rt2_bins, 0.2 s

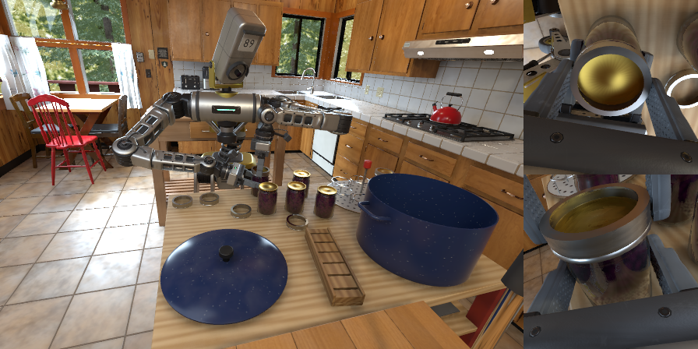R 314 136 58, 14 96 -26, 99 -14 0, 67. L 314 133 109, -1 -6 -100, 98 -18 0, 70. Base. Camera 1197 34 482, -91 11 -41, 10 99 5

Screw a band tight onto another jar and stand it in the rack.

0 128 128 128 128 128 128 130 128 128 124 137 127 124 121 128 128 128
